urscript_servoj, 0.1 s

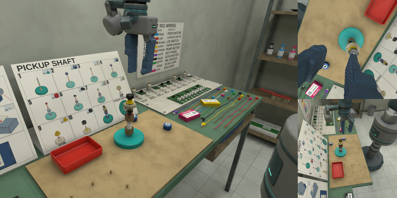R joints -14 30 88 0 61 106, 603 145 1083, 0 1 -100, 100 -4 0, 34. Torso joints 221. Base. Camera 283 630 1248, 43 -80 -41, -87 -50 6
servoj([-0.2463, 0.5303, 1.5402, 0.0061, 1.0684, 1.8566])
rq_move(160)
set_torso([0.221])
set_base([0.000, 0.000, 0.0000])

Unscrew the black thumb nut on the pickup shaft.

servoj([-0.2172, 0.6011, 1.4645, -0.0038, 1.0696, 2.1550])
